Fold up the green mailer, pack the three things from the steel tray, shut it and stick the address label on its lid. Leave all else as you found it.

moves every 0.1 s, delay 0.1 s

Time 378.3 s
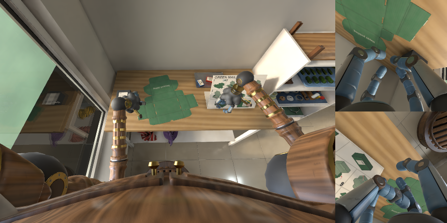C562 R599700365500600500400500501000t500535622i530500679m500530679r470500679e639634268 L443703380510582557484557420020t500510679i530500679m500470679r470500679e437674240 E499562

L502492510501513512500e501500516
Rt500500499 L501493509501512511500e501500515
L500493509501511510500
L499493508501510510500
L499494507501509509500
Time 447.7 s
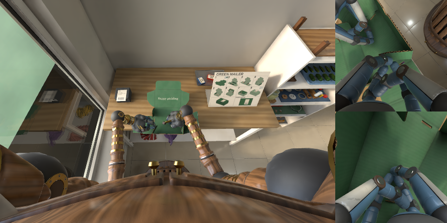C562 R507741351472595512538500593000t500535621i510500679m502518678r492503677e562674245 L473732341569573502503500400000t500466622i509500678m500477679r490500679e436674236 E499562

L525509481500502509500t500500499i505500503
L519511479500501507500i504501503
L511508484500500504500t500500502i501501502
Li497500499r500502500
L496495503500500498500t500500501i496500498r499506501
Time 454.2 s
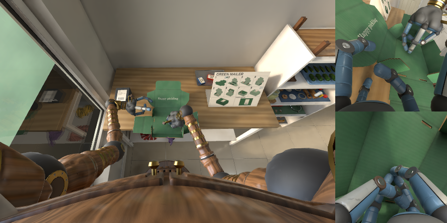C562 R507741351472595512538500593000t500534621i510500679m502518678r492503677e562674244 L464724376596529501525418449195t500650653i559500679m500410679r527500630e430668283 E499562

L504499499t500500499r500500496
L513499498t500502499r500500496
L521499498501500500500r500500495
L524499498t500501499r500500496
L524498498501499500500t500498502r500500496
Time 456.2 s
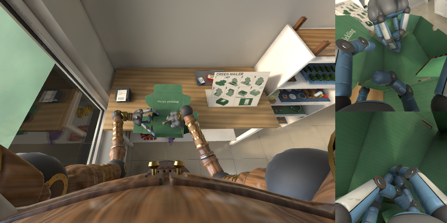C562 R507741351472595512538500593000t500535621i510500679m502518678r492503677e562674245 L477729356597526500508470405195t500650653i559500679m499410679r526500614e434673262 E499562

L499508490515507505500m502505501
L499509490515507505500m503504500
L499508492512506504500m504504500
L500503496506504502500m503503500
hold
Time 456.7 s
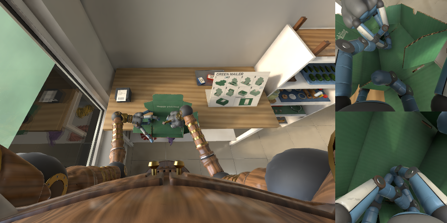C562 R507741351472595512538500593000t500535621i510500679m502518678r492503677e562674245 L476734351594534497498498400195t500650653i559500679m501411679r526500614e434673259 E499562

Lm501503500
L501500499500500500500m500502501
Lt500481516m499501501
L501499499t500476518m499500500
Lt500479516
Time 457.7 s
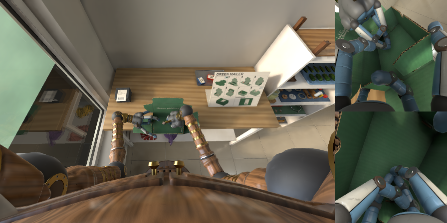C562 R507741351472595512538500593000t500534621i510500679m502518678r492503677e562674245 L476734351594534497496500400174t500608680i559500679m500414680r526500614e434673259 E499562

Lt500474505
hold
Lt500497499
Lt500506496
hold
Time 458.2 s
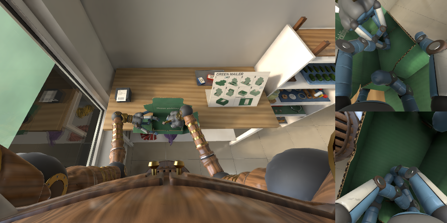C562 R507741351472595512538500593000t500535621i510500679m502518678r492503677e562674245 L476734351594534497496500400152t500584686i559500679m500413680r526500614e434673259 E499562

R501498499 Lt500505496
R501480499e503500502 Lt500496498
R501463497t500500501m499502500r500493501 Lt500486500
R500456494500498500500t500500499
R501455492500497500500r507493497 L500500498
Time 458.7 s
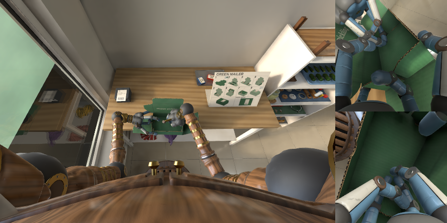C562 R507733350472595512538500592000t500534621i510500679m500522680r483506682e563674244 L476734350594534497497500400150t500587681i559500679m501417680r526500614e434673258 E499562

R501455492r503500498 L500501497500498500500t500475500
R501462494500500502500t500500501 L500502497500497500500t500475500
R500475499503505506500 Lm498511501
R501486504506510509500 Lt500485499m498520501
R501490505507513510500t500500501 L501501500m498522502
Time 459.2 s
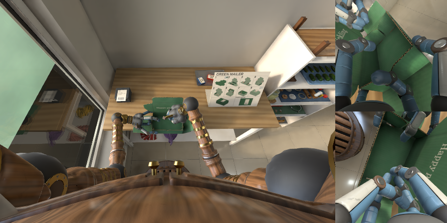C562 R507712348468594515539498592000t500535621i510500679m500522679r490500679e564674243 L476734350594534499499500400148t500575682i559500679m501407679r526500614e434674256 E499562

R501491505507513510500
R501490505508513511500
R501490505508513511500t500500499
R501490505508513511500
R501490505509513511500
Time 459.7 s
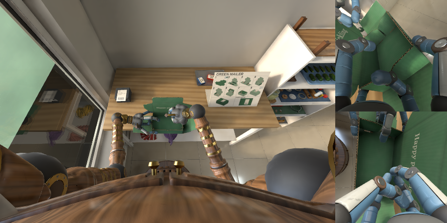C562 R507706352458583536561496579000t500535622i510500679m500522679r490500679e572672231 L476734350594534499499500400148t500575682i559500679m501408679r526500614e434674256 E499562

R501491506509513510500e514494479
R501491510508512510500t500500501
R499491519507511510500
R499494526506509508500
R500498527
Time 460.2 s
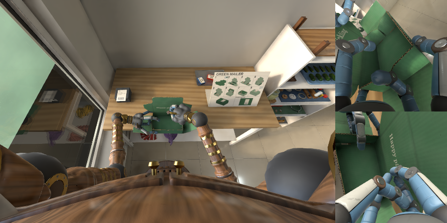C562 R507701360455568558578499562000t500535622i510500679m500522679r490500679e576670223 L476734350594534499499500400148t500575682i559500679m501408679r526500614e434674257 E499562

R500501525
R500503523t500500499m501502500
R500505522t500499498m502504501
R500507522t500499499m504507502
R500505513m505510504
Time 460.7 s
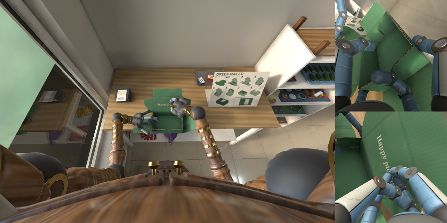C562 R507702374455565561581500559000t500534621i510500679m499519677r490500679e569672232 L476734350594534500500500400149t500575682i559500679m501407679r526500614e434674256 E499562

R500498489501501500500t500500501m505512505
R501492469t500501501
R501490461m500507503
R506492461500498500500m495501501e523491472
R520496463500495500500m493494499
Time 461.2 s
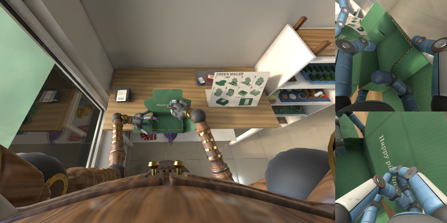C562 R508701368456564562581499558000t500534621i510500679m504528681r490500679e573671225 L476734350594534500500500400148t500574682i559500679m501407679r526500614e434674256 E499562

R531500463500493500500t500500499m496492497
R535501463500492501500t500499499m500494498 L500501499500500501500
R535500463500492501500
R534500463499492500500e535477471
R534501463500491500500t500500501
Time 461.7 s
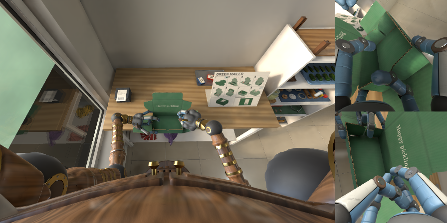C562 R522699346449564557574500568000t500534620i510500679m499523679r490500679e588662207 L476734350594534499500500400148t500575682i559500679m502407679r526500614e434674256 E499562

R534502464500491500500
R535505466501492501500
R536513470503493503500
R536521478505495505500
R534528487507497507500t500500499
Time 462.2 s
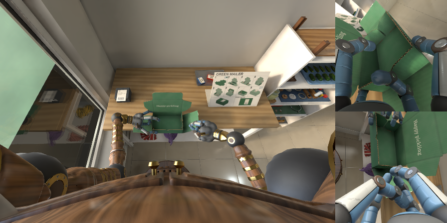C562 R541702327440563550563499578000t500534622i510500679m500522679r490500679e607646191 L476734350594534499499500400148t500575682i559500679m502407679r526500614e434674257 E499562

R533533494508499508500t500500498 L500501499
R532535497508500508500t500500499
R531534497509500507500
R531535497509500508500t500500501
R531536499509500508500t500500502
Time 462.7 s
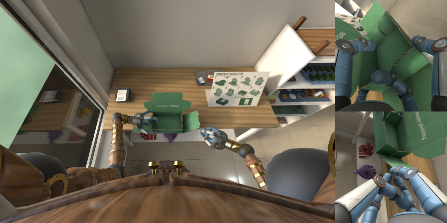C562 R559720323431546556561496579000t500534620i510500679m500522679r490500679e609643189 L475734350594534499499500400148t500575682i559500679m502407679r526500614e433674256 E499562

R523535511508499507500
R513533524506499505500
R499527535503500502500e491524544
R489519540501500500500t500500498e494518540
R489510527
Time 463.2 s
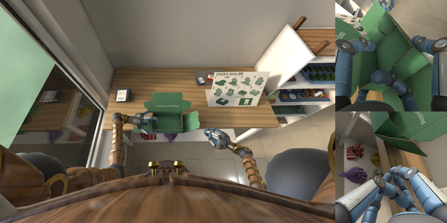C562 R570738332426529561561492579000t500534622i510500679m500522679r490500679e597659207 L475734350594535499499500400148t500575682i559500679m501407679r526500614e433674256 E499562

hold
hold
Rt500500501
Rt500500502
R499499500
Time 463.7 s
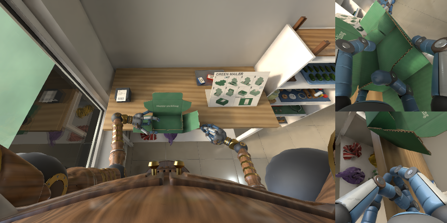C562 R568740339426529561561492579000t500534620i510500679m500522679r490500679e596661213 L475734350594534499500500400148t500575682i559500679m501407679r526500614e433674256 E499562

hold
R499498499
Rt500500498
hold
hold
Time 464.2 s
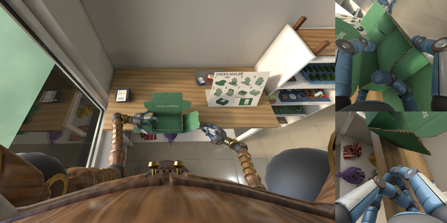C562 R567740339426529561561492579000t500534621i510500679m500522679r490500679e596661213 L475734350594534499499500400148t500575682i559500679m501407679r526500614e433674256 E499562

R487496507502498498500
R476492514504496496500t500500501
R478487511505492494500t500500502
R486482503507488493500
R489482500508486492500e516496508
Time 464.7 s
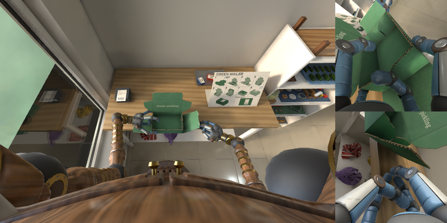C562 R560736343423531555553483583000t500534621i510500679m500522679r490500679e597662215 L476734350594534499499500400148t500575682i559500679m502407679r526500614e434674256 E499562

R487483500508486492500e516496510
R485484500509486493500t500500498e512497511
R484486500509486493500
R483488501509487493500
R482488501510488493500
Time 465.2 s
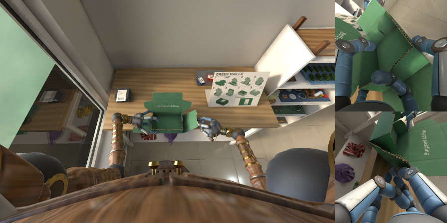C562 R552728343415536539525463589000t500534620i510500679m500522679r490500679e604660220 L475734350594534499499500400148t500575682i559500679m502407679r526500614e433674256 E499562

R481489501511488493500t500500501
R480492501512488493500t500500502i501500500
R480494501512488493500
R481496502511488493500i502501501e504501515
R478498502509488494500e504501519
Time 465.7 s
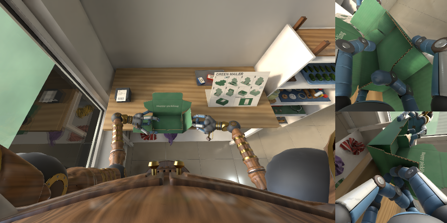C562 R541724344413541526498442582000t500534622i509500678m500522679r490500679e605661226 L475734350594534499499500400148t500575682i559500679m502407679r526500614e433674256 E499562

R476500501506488494500t500500498m501500499
R484500500503493496500i499500500
Rm502501499
Ri499499500m502502500
R499499499t500500501
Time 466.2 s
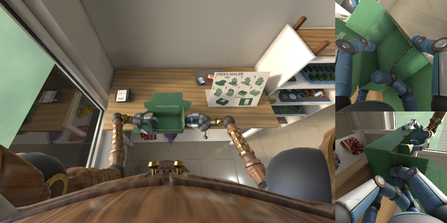C562 R534724344413545518483437576000t500534620i510501679m500522678r490500679e607661233 L475734350594534499499500400148t500575682i559500679m502407679r526500614e434674256 E499562

Rt500496513i506499501m501506500r494500501
R499499500500499500500t500489524i506500501m500506500
Rt500488524r494500501
Rt500491511i506501501m499506500r494500501
Rt500492505m499506499r494500500
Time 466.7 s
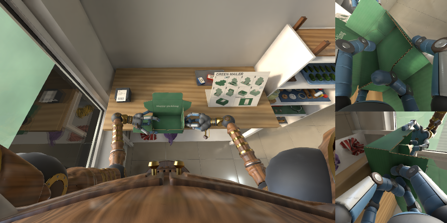C562 R534724345412545517482437576000t500524644i513500679m501527677r484500680e607661233 L475734350594534499499500400148t500575682i559500679m502407679r526500614e433674256 E499562

Rt500492505i506501500m499506499r494500500
Rt500492504i506501500m500507500r494500500
Rt500492504i506501500m500506501r494500500
Rt500491505i506501500r494500500
Rt500490507i506501500m501505502r494500500
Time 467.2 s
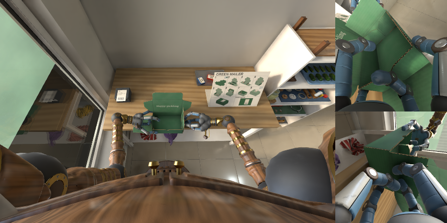C562 R534724345413545517482437576004t500512650i517500677m500535677r476500679e607661233 L475734350594534499499500400148t500575682i559500679m502407679r526500614e433674256 E499562

Rt500489508i506500500m501506503r494500500
Rt500489507i506499500r494500500
Rt500491503i506498500m502505503r494500499
Rt500491503i506499500m502503502r494500499
R500500500501499500500t500487511i503500502m500488500r504500500
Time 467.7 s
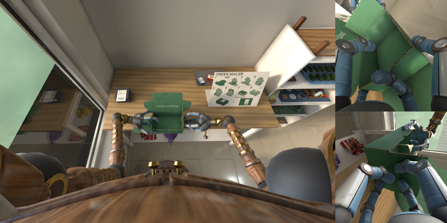C562 R534724345412545517482437576023t500496659i525500677m501539679r468500679e607661233 L475734350594534499499500400148t500575682i559500679m502407679r526500614e433674256 E499562

R506499504502496502500t500475518i507501502m499492499r500500501
R511497509503492504500t500475515i508500502m499495499r498500500
R508496513505488505500t500481509i509500501m499503499
R500496513505488503500i507500501m500505500e490506533
R491495507503494495500i505501501e496502515
